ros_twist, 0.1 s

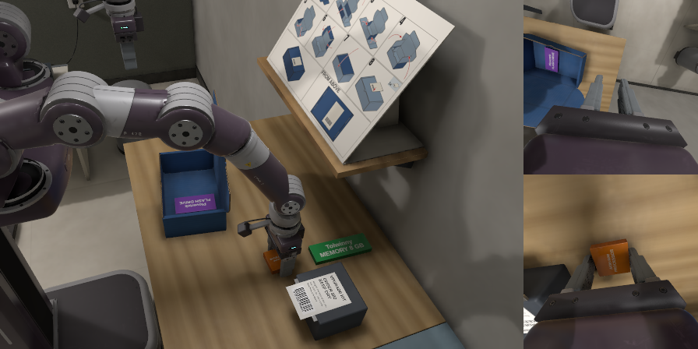R 549 -306 13, 1 0 -100, -3 100 0, 62. L 314 188 303, 0 0 -100, -1 100 0, 30. Base. Camera 271 -818 846, 28 66 -69, 94 -34 5

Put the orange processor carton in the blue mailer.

right_twist: {linear: {x: 0.000, y: 0.000, z: 0.000}, angular: {x: 0.00, y: 0.00, z: 0.00}}
right_gripper: {position: 0.046}
left_twist: {linear: {x: 0.000, y: 0.000, z: 0.000}, angular: {x: 0.00, y: 0.00, z: 0.00}}
left_gripper: {position: 0.030}
cmd_vel: {linear: {x: 0.000, y: 0.000}, angular: {z: 0.00}}
